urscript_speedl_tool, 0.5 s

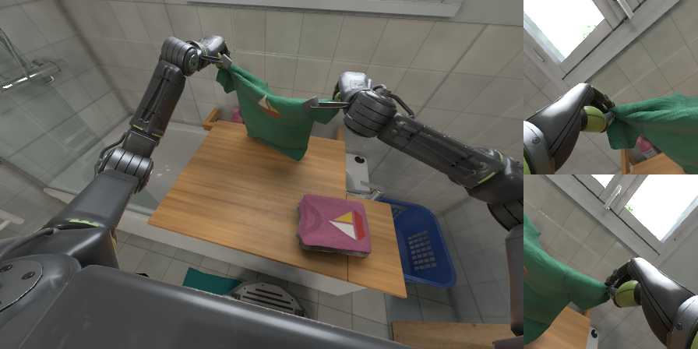R 216 284 483, 12 80 59, 15 -60 78, 0, tips 14 52 119, 23 57 126, 3 51 124, -12 48 122, -27 50 109. L -123 264 673, 16 80 58, -22 60 -77, 0, tips 16 -52 120, 23 -58 127, 3 -52 125, -12 -47 122, -28 -49 110. Base. Head 12 52. Camera 1368, 0 79 61, 100 0 0

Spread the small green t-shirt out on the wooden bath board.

speedl(in_tool([0.035, -0.135, 0.003, -0.06, 0.03, -0.05]), a=5) # right
rq_move(255) # right
set_thumb([0.000, 0.000, 0.000]) # right
set_index([0.000, 0.000, 0.000]) # right
set_middle([0.000, 0.000, 0.000]) # right
set_ring([0.000, 0.000, 0.000]) # right
set_little([0.000, 0.000, 0.000]) # right
speedl(in_tool([-0.027, 0.137, 0.009, 0.06, -0.05, -0.07]), a=5) # left
rq_move(255) # left
set_thumb([0.000, 0.000, 0.000]) # left
set_index([0.000, 0.000, 0.000]) # left
set_middle([0.000, 0.000, 0.000]) # left
set_ring([0.000, 0.000, 0.000]) # left
set_little([0.000, 0.000, 0.000]) # left
set_base([0.000, 0.000, 0.000])
set_head([0.00, 0.00])
